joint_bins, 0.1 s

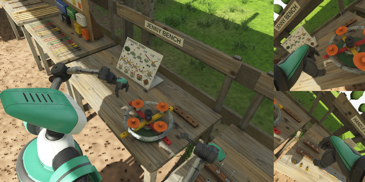R joints 111 76 -72 88 87 -81 6, 553 -443 283, 1 0 -100, 100 10 1, 50, tips 15 14 124, 21 79 126, 3 79 126, -13 80 122, -28 82 109. L joints 116 53 -80 116 73 -94 71, 512 157 255, 0 -1 -100, -99 -17 1, 37, tips 15 -11 124, 15 -82 125, 6 -43 74, -10 -41 66, -21 -39 59. Torso joints 187. Base. Camera 52 -614 1081, 44 60 -67, 81 -59 0

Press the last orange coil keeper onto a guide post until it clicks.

129 128 128 128 128 128 128 133 128 128 128 128 128 128 128 128 128 128 128 128 128 128 128 130 136 130 123 133 130 113 97 128 128 128 128 128 128 128 128 128 128 128 128 128 128 128 128 128 128 128
